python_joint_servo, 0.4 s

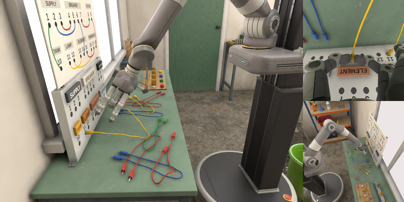R joints -27 48 -18 100 -6 4 -55, 747 107 99, 52 -7 -85, 21 98 5, 6, tips 0 -18 158, 30 109 168, 0 11 160, -30 109 169. Torso joints 819. Camera 623 925 479, -5 -91 -41, -100 8 -4
arm.servo_j([-0.466, 0.843, -0.306, 1.747, -0.106, 0.075, -0.962])
arm.gripper.move(0.006)
arm.move_thumb(0.000, -0.018, 0.158)
arm.move_index(0.030, 0.109, 0.168)
arm.move_middle(0.000, 0.011, 0.160)
arm.move_ring(-0.030, 0.109, 0.169)
torso.move(0.819)

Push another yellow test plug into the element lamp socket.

arm.servo_j([-0.382, 0.869, -0.183, 1.683, -0.190, 0.089, -1.061])
arm.gripper.move(0.000)
arm.move_thumb(0.000, -0.007, 0.152)
arm.move_index(0.030, 0.107, 0.170)
arm.move_middle(0.000, -0.006, 0.150)
arm.move_ring(-0.030, 0.114, 0.165)
